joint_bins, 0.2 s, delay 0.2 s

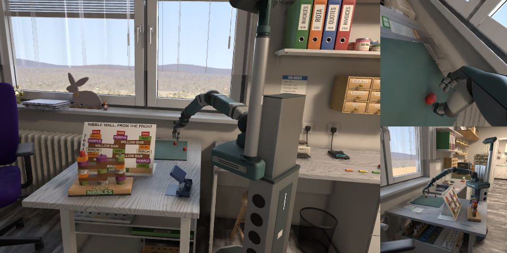R joints 16 69 53 21 5, 800 -189 816, 1 5 -100, 94 -34 0, 38, tips 15 20 124, 24 73 125, 6 73 125. Torso joints 613. Base. Camera -547 1021 1341, 69 -69 -23, -70 -71 4

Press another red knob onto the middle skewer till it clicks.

126 138 122 124 128 79 128 131 128 129 125 128 128 124 128 128 128 128 128
